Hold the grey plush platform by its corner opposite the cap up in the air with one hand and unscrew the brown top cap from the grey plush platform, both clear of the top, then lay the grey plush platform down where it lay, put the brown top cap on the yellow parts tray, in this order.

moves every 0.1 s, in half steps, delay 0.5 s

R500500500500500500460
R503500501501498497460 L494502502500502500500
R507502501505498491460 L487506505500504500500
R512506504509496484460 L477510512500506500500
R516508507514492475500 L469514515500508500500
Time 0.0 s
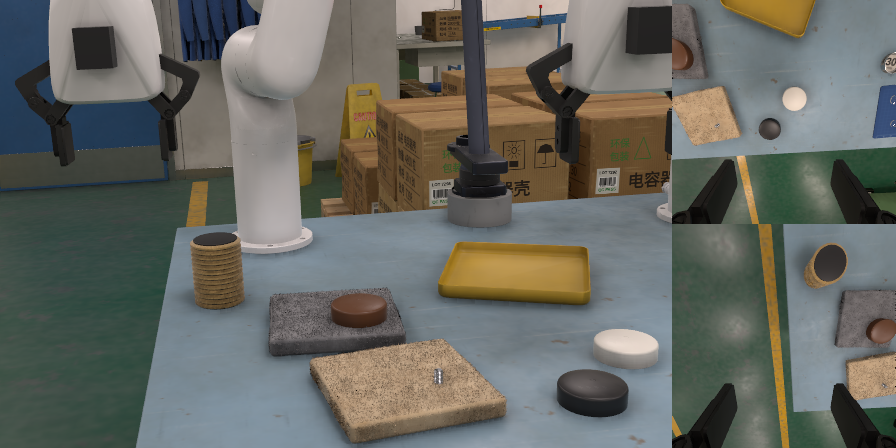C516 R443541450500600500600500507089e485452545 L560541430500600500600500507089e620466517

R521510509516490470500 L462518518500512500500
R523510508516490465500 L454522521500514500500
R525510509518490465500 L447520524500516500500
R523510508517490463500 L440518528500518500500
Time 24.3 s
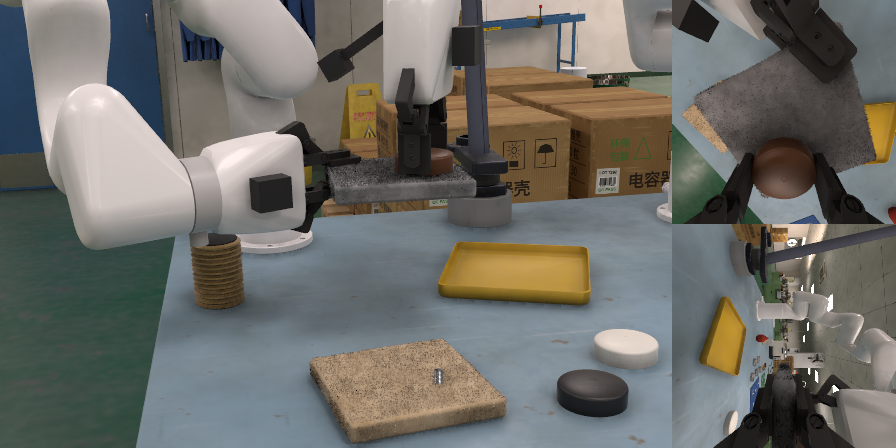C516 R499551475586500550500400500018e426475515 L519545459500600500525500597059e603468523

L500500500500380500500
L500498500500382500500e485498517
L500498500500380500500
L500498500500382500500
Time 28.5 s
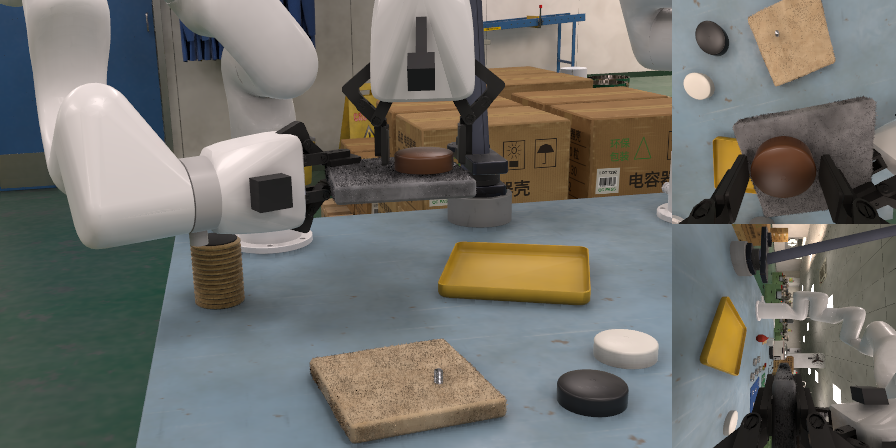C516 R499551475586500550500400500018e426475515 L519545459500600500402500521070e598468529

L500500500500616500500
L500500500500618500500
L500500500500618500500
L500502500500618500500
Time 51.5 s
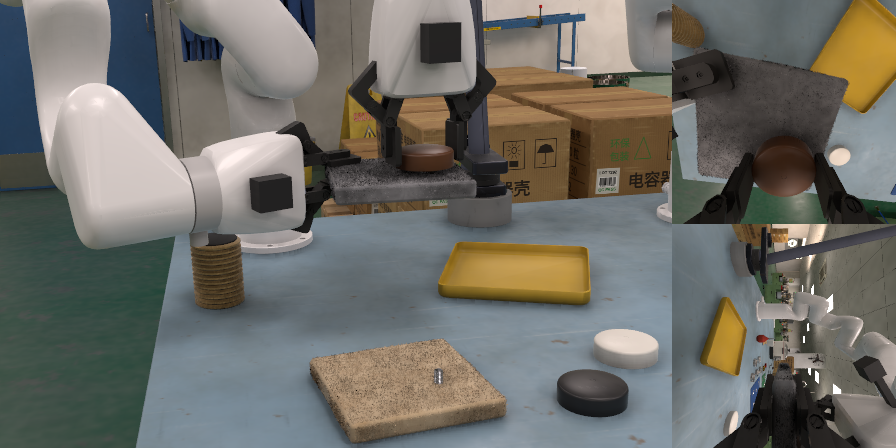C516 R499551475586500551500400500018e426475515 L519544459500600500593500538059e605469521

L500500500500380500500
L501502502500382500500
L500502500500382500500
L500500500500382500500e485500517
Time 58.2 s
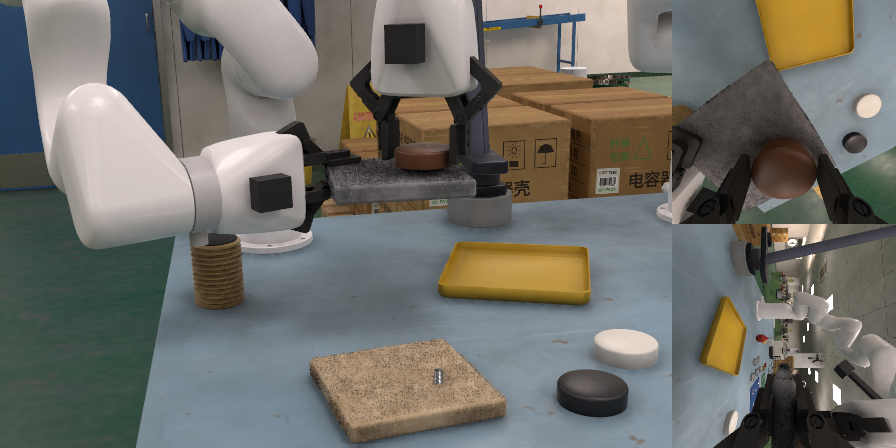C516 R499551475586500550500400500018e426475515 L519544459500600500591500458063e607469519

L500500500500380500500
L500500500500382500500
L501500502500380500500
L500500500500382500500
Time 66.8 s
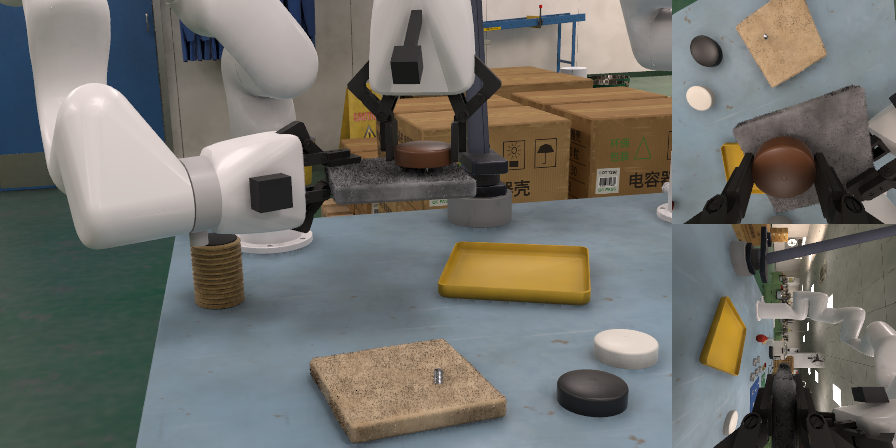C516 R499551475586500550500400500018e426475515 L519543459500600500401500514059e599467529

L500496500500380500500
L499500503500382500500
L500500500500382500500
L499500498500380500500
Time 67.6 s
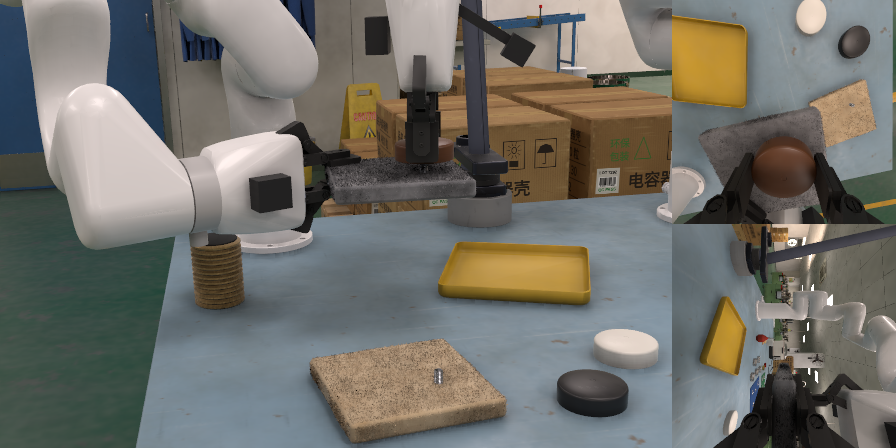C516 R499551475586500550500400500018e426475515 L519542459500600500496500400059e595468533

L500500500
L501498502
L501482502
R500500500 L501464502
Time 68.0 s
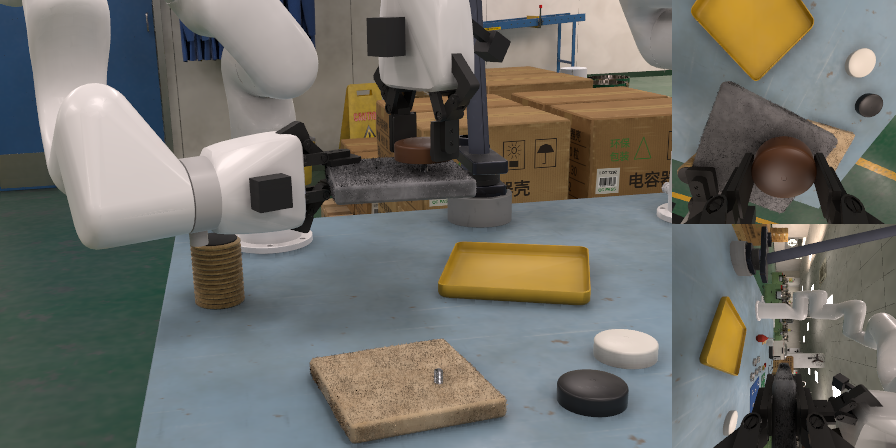C516 R499551475586500550500400500018e426475515 L519542459500600500556500417059e594468535

R494506500500500504500 L508454510500502500500
R487514499499502513500 L520464522500506500500
R476524499498502522500 L538490545500512500500
R470530499497500529500 L551520563500516500500
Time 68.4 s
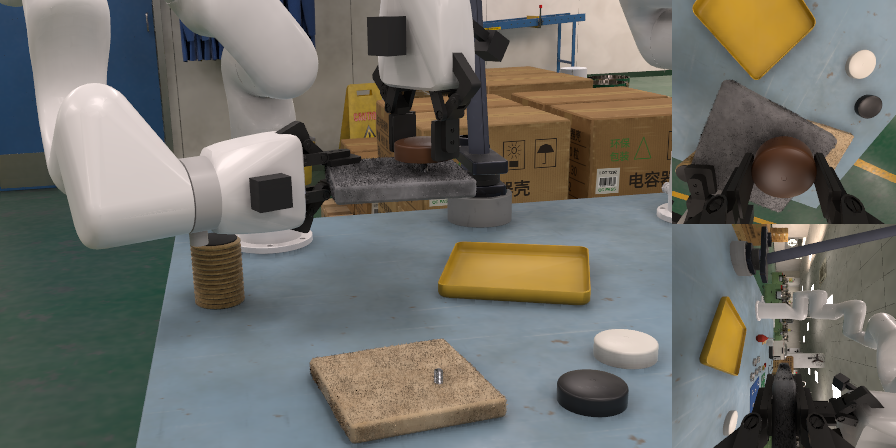C516 R499551475586500550500400500018e426475515 L519542459500600500556500417059e594468535

R465538499495500535500 L562544574501518497500
R465538499494500539500 L562544579500520500500
R465540499496502538500e531470518 L564544580500520500500
R471538499496502534500e526478516 L564546580500520500500
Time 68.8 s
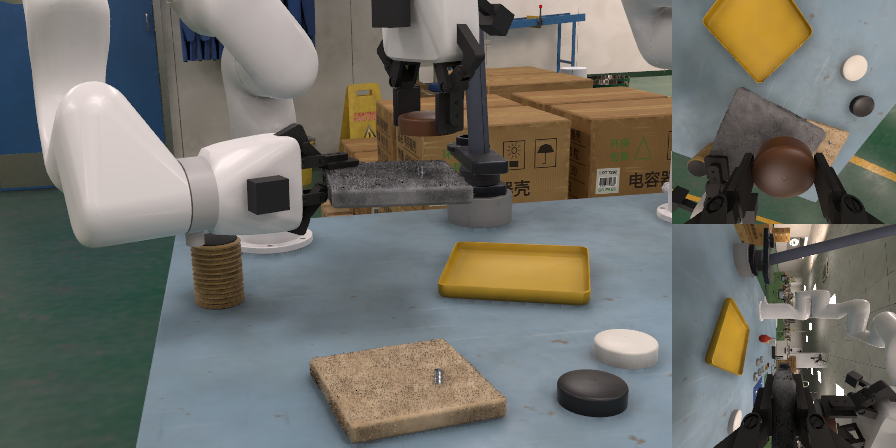C516 R498552475587503550504400500018e427473515 L521535461500600500555500416059e596465536

R478548500496500521500e502498499 L564550580502522499500
R483556500497500510500 L561554577500522500500
R489554500 L555568566500516500500
R495542498 L543582554500510500500
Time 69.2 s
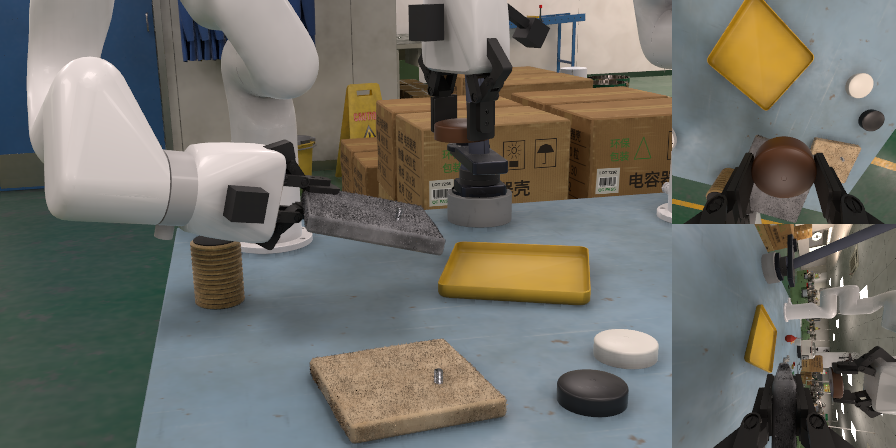C516 R491560475584524549527404502018e433468518 L532541475500600500544500410059e610456545

R502530499 L529588534
R498522501 L513584512500502500500
R500510500 L503568501
R500504500 L500550500
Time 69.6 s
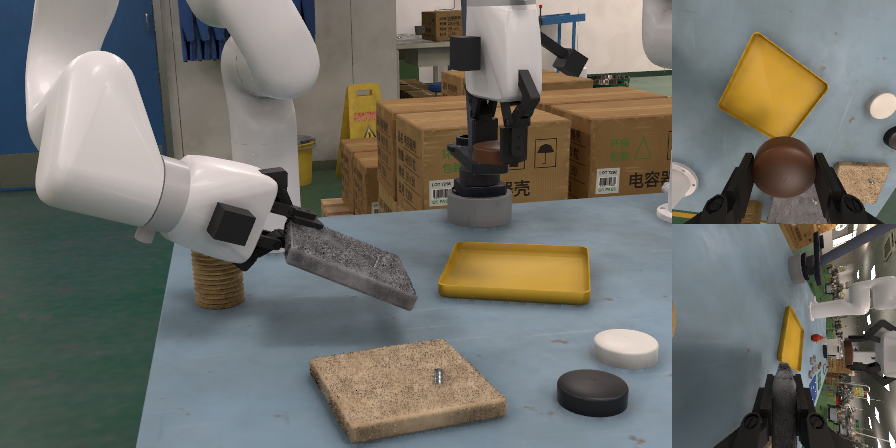C516 R486569475578539548543410503018e434467518 L545551490500600500530500405059e624452552

L499524498
L502510499
hold
hold
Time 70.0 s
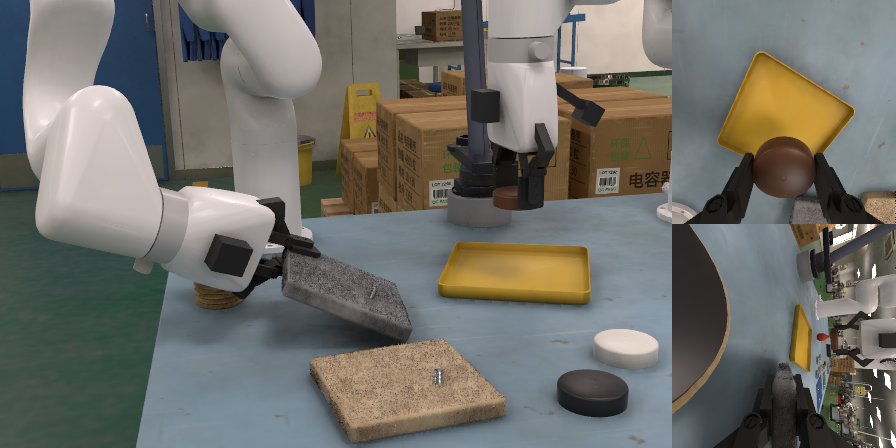C516 R485576475579539548543410503018e431471514 L551567498500600500526500403059e624452552

hold
R500498500500500500513
hold
hold
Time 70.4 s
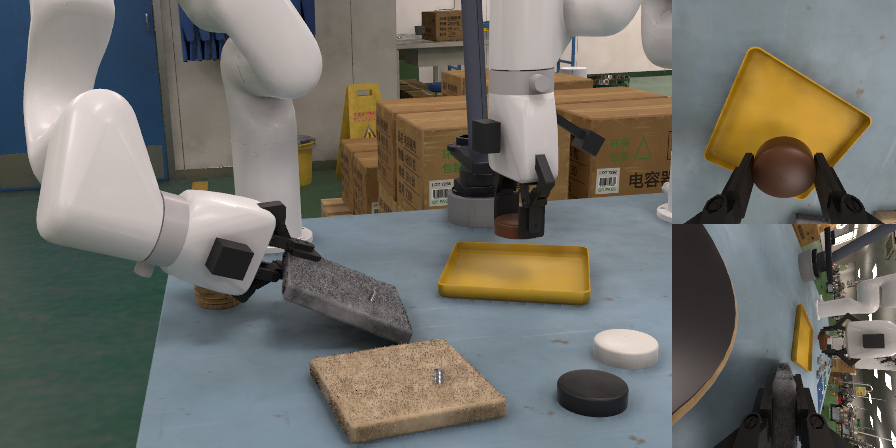C516 R485577475579539548543410503018e431471514 L552574498500600500526500403059e620453550

hold
hold
hold
R500504500498500505506
R500512500498500516500
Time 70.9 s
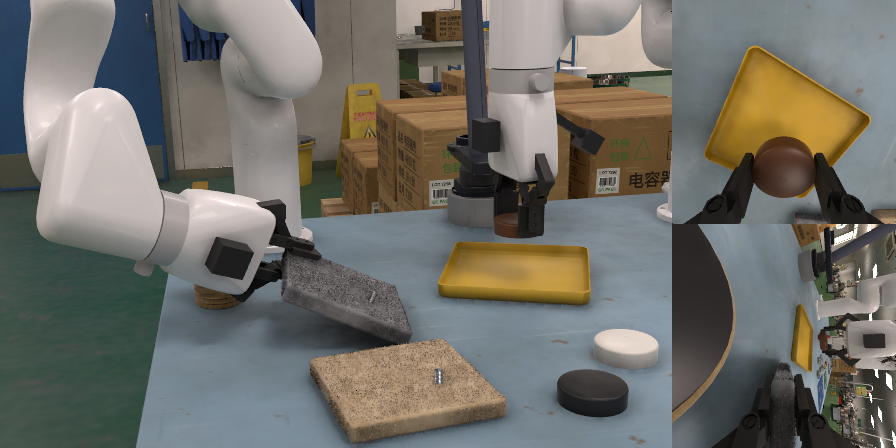C516 R485577475578539548543410503023e431471514 L551574498500600500526500403059e620453550

R500518500499500524507
R498520501500500526500
R498520501499500524506
R500520500497500525500
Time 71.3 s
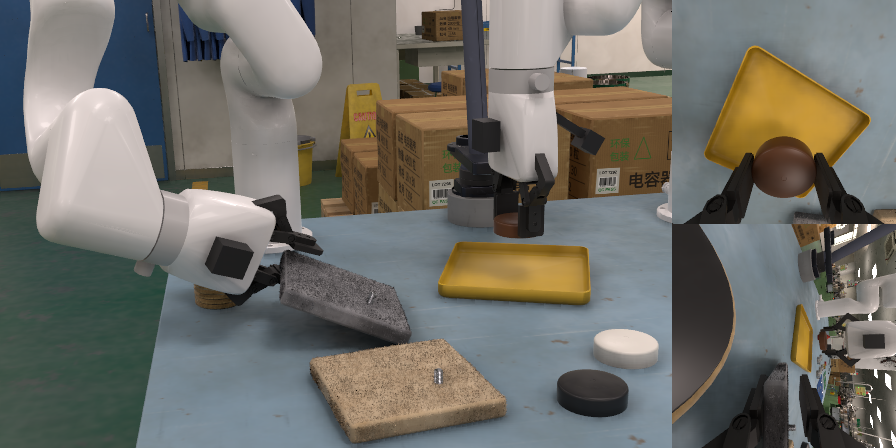C516 R485577475579539548543410503033e431471514 L551574498500600500526500403059e620453550

R496516500497500520500
R485508500498500512500e505494507
R473502498
R473500498
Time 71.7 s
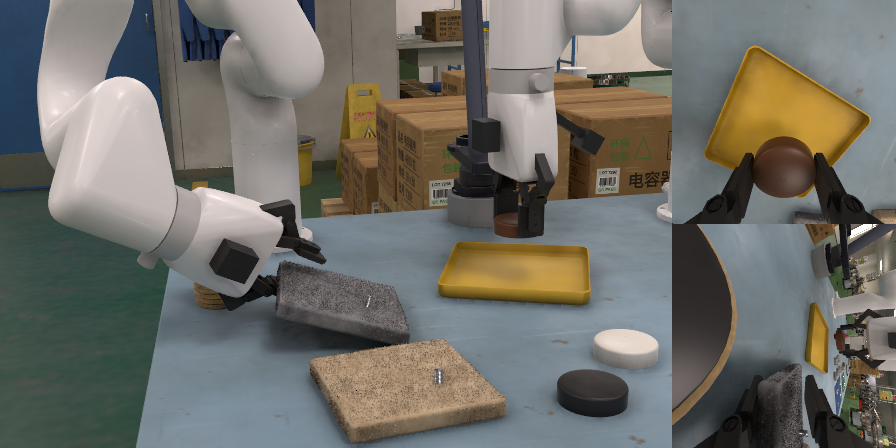C516 R485580475572551548556417504044e436468515 L551574498500600500526500403059e620453550

R475500497 L500500500
R478500498
R480498497
R480498497
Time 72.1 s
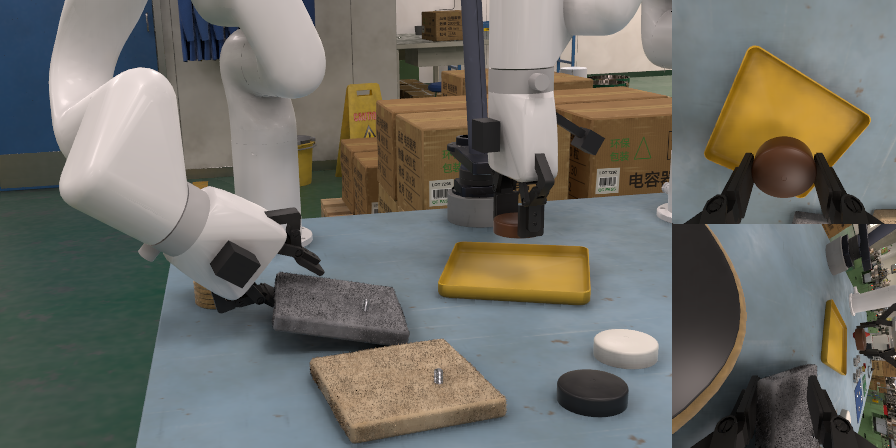C516 R483583475566559547565424504048e440465516 L551574498500600500526500403059e620453550

R479492496
R478478489
R476460484
R477446481
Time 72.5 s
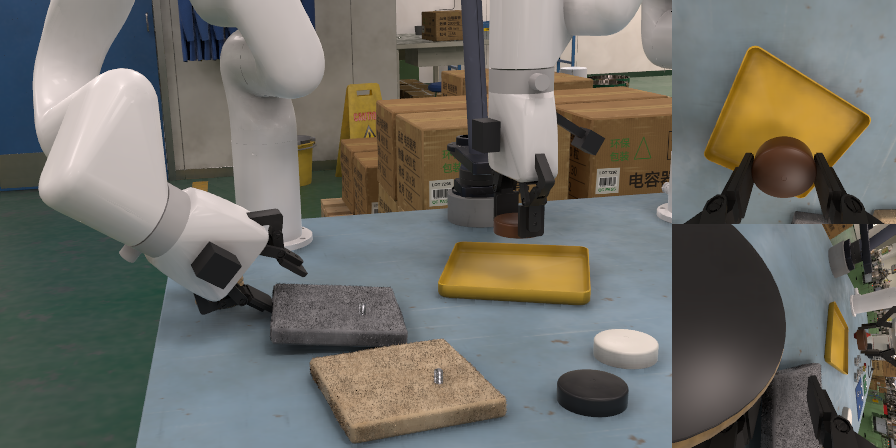C516 R478583475566559547565424505048e438466516 L551574498500600500526500403059e620453550

R476432484
R475416482e521480526
R478408483e522480528
R478410483
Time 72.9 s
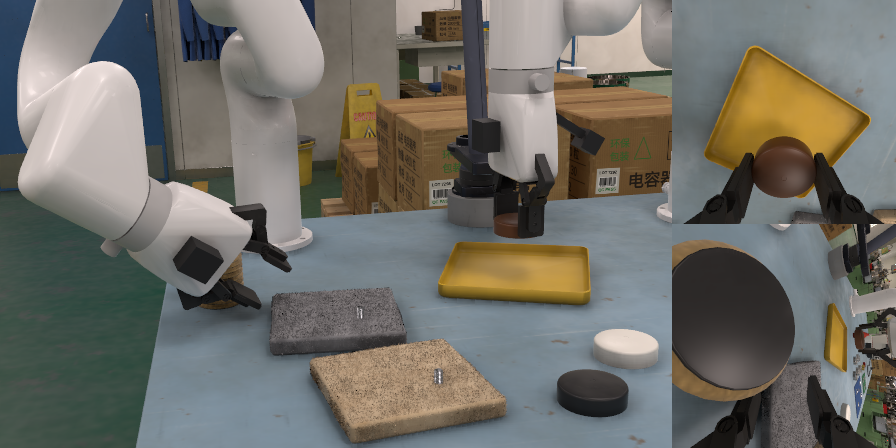C516 R474580473565560547565424505048e438465517 L551574498500600500526500403059e620453550

R482426488
R485444491
R493464494
hold
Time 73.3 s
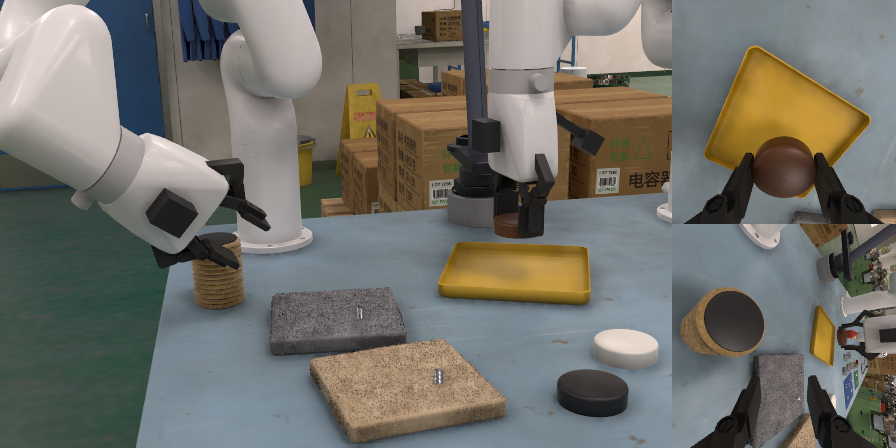C516 R469565470565560546566425505048e442461521 L551574498500600500526500403059e620453550

hold
hold
hold
R500500500 L500514500
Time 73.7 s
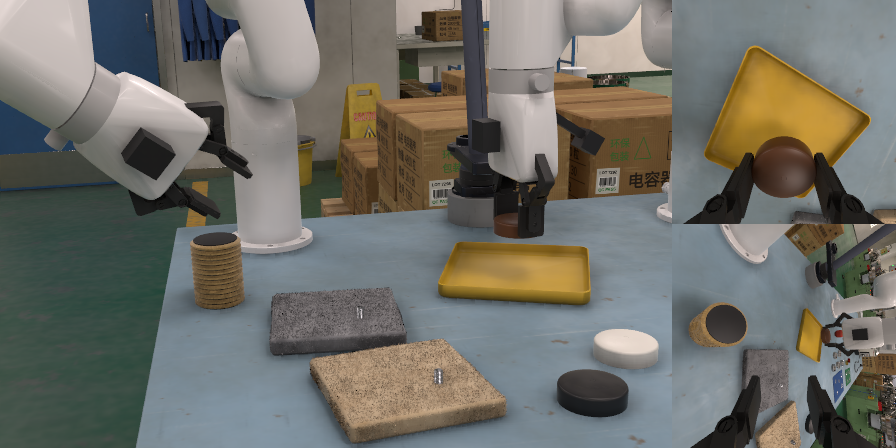C516 R466552468565560546566425505048e447458525 L551574498500600500526500403059e620453550

L500530500
L501548502
L500548500
L500544500
L500534500e471510497
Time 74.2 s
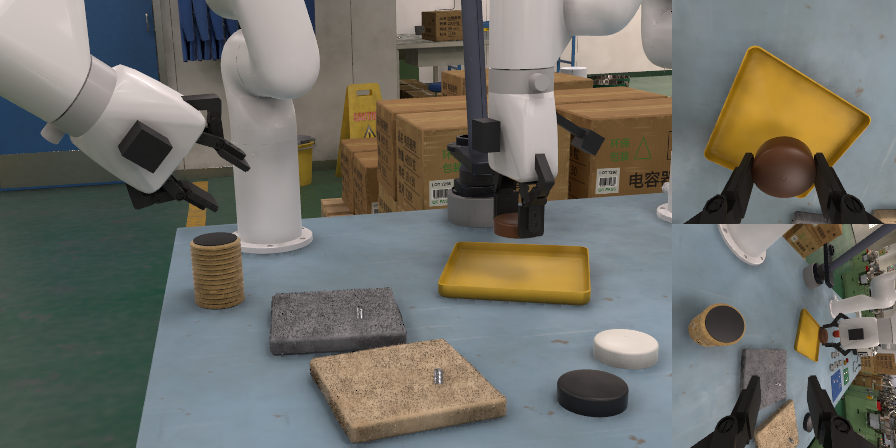C516 R466551467565559547565424505048e447458525 L551574498500600500526500403059e620453550

L500526500
L500518500
L499510498
hold
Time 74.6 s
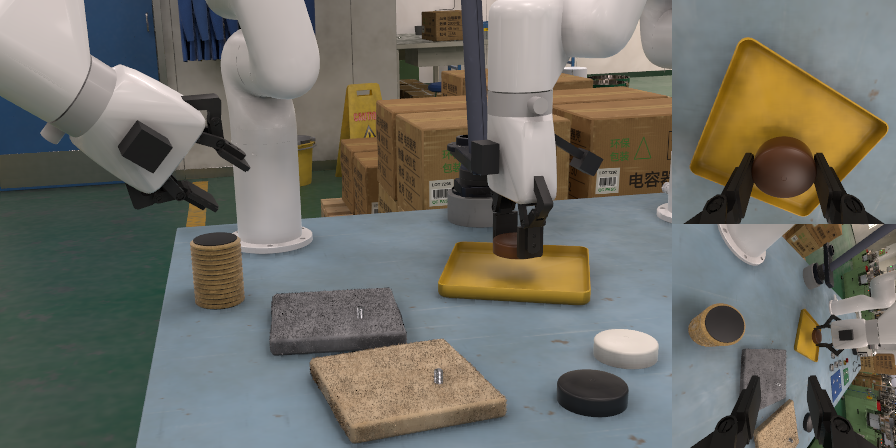C516 R466551467565559547565424505048e447458525 L551582498500600500526500403059e614454548

L500500500
hold
hold
L500498500500500500517
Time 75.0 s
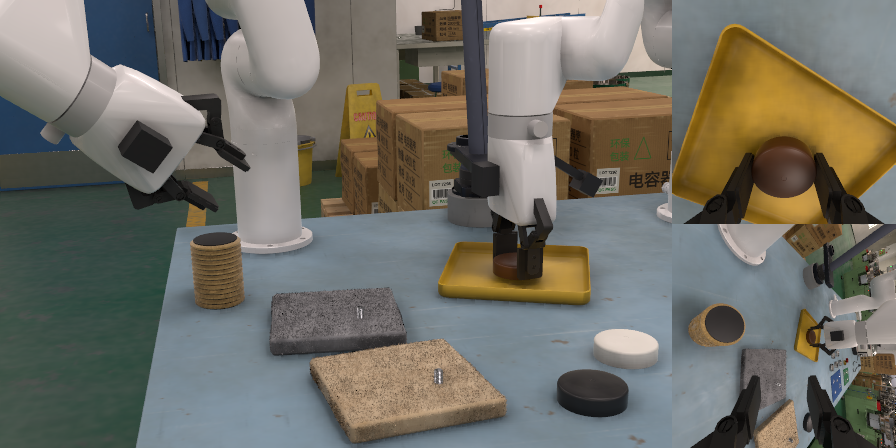C516 R466551467565559547565424505048e447458525 L551587498500600500526500403059e609456547

hold
L500500500
hold
hold
hold
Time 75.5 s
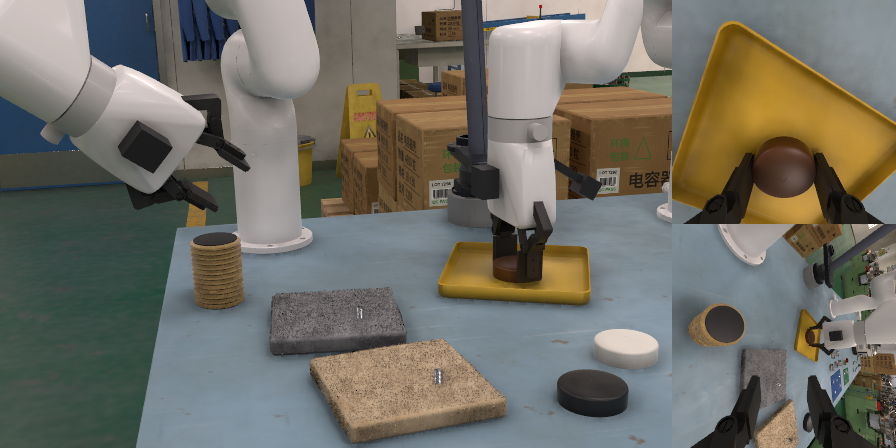C516 R466551467565559547565424505048e447458525 L551588498500600500526500403059e609456547

L500494500
L500482500
L500464500
L500448500
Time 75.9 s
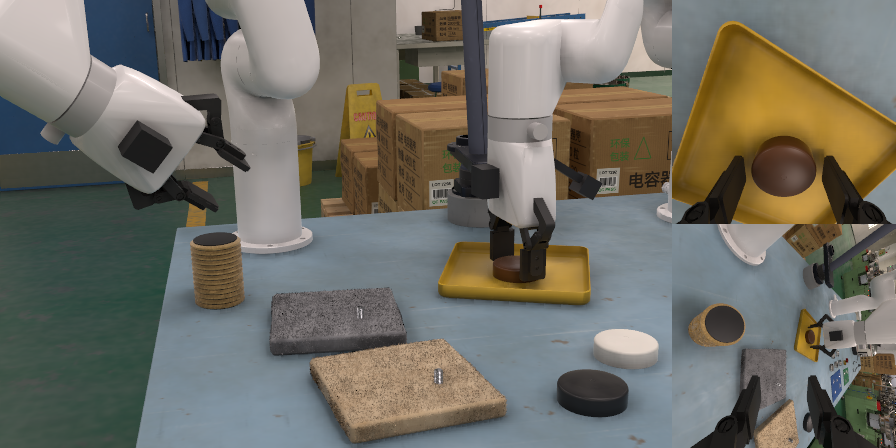C516 R466551467565559547565424505048e447458525 L551588498500600500526500403076e609456547

L500432500
L499418498
L499414498
L499418498
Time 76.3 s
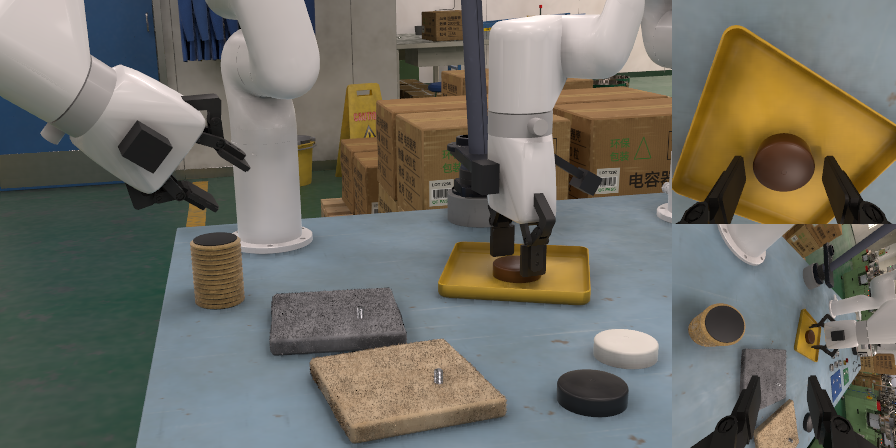C516 R466551467565559547565424505048e447458525 L551586498500600500526500403076e610456548

L500432500
L500448500
L498466501
hold
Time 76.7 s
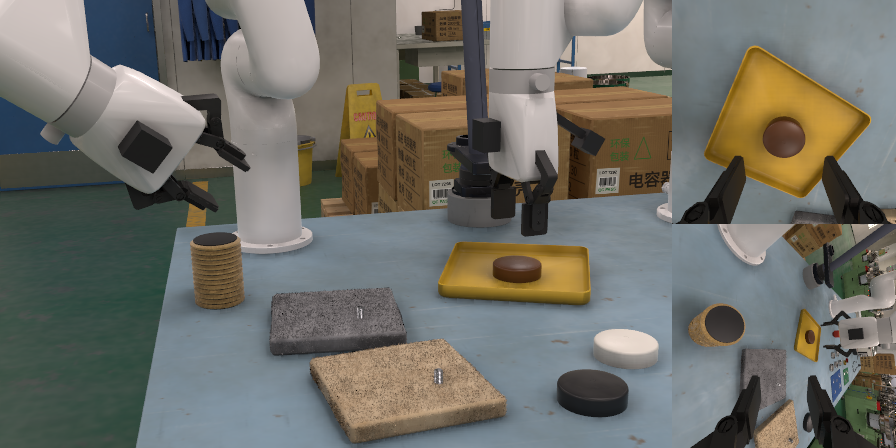C516 R466551467565559547565424505048e447458525 L551572498499600500526500403076e620453551

L498496501
hold
hold
hold
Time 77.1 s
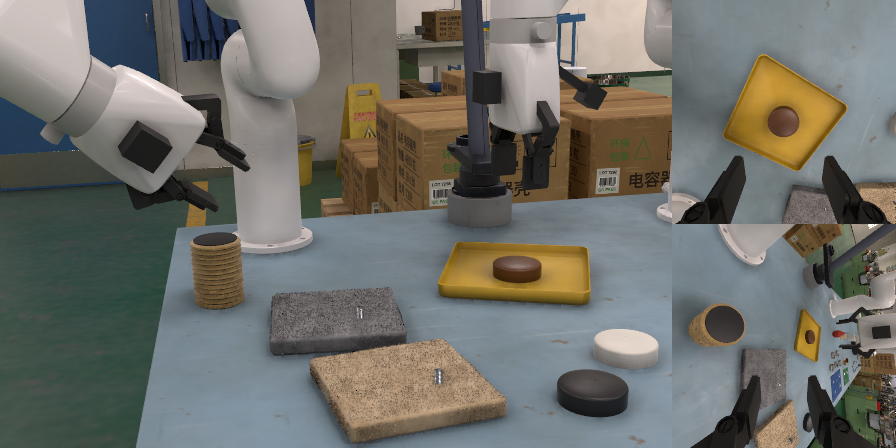C516 R466551467565559547565424505048e447458525 L551559498499600500526500403076e629451554

hold
hold
hold
hold
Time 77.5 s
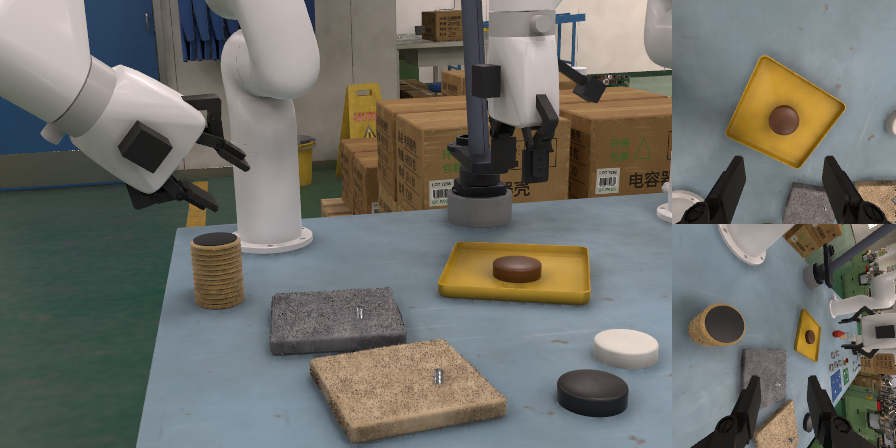C516 R466551467565559547565424505048e447458525 L551558498500600500526500403076e630451554

hold
hold
hold
hold
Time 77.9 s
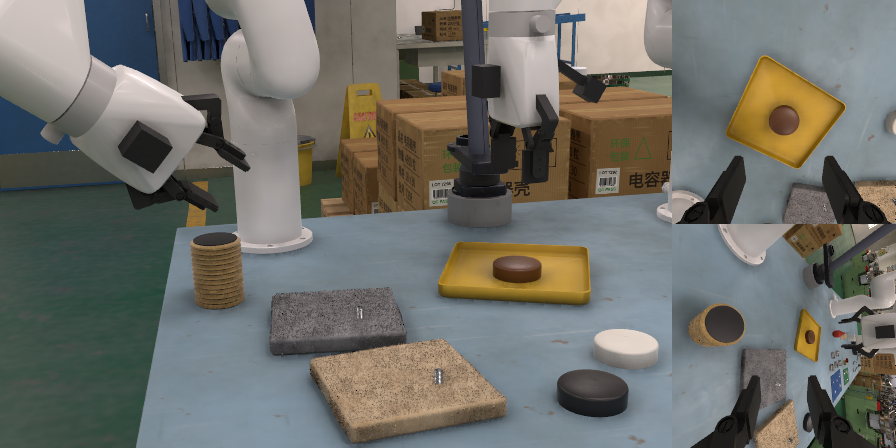C516 R466551467565559547565424505048e447458525 L551558498500600500526500403076e629451554

done
